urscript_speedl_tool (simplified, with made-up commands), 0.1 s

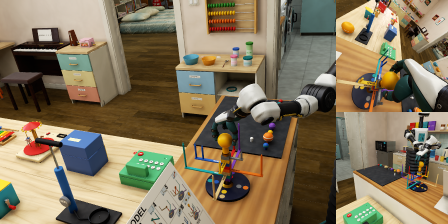R 131 663 987, 0 100 0, -73 0 69, 57, tips 16 11 124, 24 83 125, 6 83 126, -10 41 60, -22 41 55. Base. Camera 894, -6 46 88, 99 13 0

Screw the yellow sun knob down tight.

speedl(in_tool([0.000, 0.000, 0.000, 0.02, 0.01, -1.81]), a=5)
rq_move(98)
set_thumb([0.000, 0.000, 0.000])
set_index([0.000, 0.000, 0.000])
set_middle([0.000, 0.000, 0.000])
set_ring([0.000, 0.000, 0.000])
set_little([0.000, 0.000, 0.000])
set_base([0.000, 0.000, 0.00])
